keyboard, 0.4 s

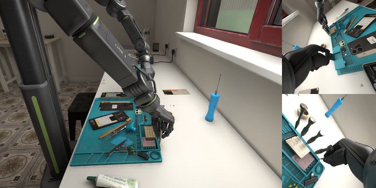R 72 360 414, -6 98 -17, 97 10 22, 1, tips 15 32 104, 20 43 106, 6 48 105, -8 35 51, -18 34 46. L 26 338 781, -6 100 -1, -38 -1 92, 0, tips 28 -65 79, 24 -89 104, 5 -33 54, -8 -32 49, -18 -31 46. Base. Camera 1180, 1 45 89, 100 -2 0

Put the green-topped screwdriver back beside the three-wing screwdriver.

R> f8 x1
